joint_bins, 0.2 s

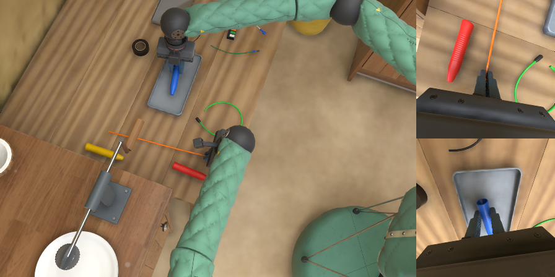R joints 84 27 -87 68 -88 85 -71, 964 -121 28, -6 14 -99, -93 -37 0, 21. L joints 98 35 -110 117 67 -76 101, 727 81 16, 35 9 -93, 25 -97 0, 4. Torso joints 522. Camera 571 438 1266, 14 -31 -94, -86 -50 3

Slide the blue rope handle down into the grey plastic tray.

128 128 127 128 128 127 128 0 128 128 128 128 128 128 128 0 127
